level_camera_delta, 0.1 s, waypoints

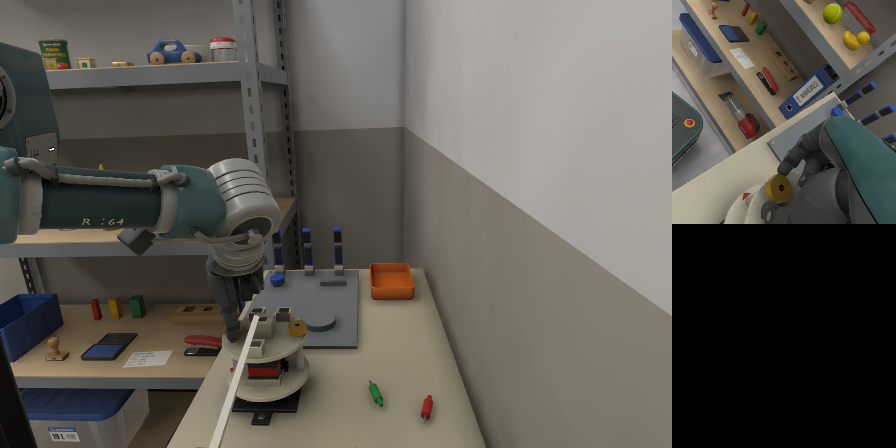R -158 293 494, -1 100 1, -37 -1 93, 16, tips 16 25 124, 16 68 125, 7 44 72, -10 41 64, -21 41 57. Base. Camera 397, -1 30 95, 100 4 0

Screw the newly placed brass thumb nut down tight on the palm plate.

R500501500500500500491t482507500i516493500m500500500r500500500l499500499 B500500500
